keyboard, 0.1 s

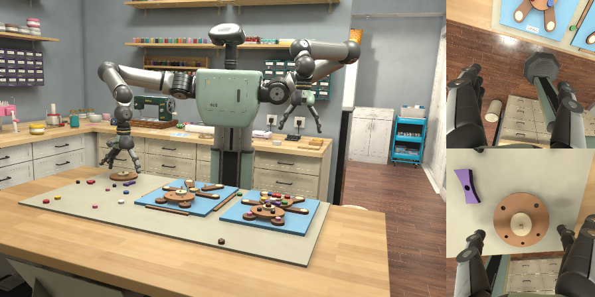R -410 411 1571, 0 100 -1, -92 0 39, 126, tips 0 -73 145, 23 103 129, 0 72 147, -23 101 130. L 310 190 1459, 0 100 0, -98 0 21, 126, tips 0 76 145, 23 -74 147, 0 -74 147, -23 -74 147. Base. Camera 1324, 1 19 98, 100 -4 0

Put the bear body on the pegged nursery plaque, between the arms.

R> f7
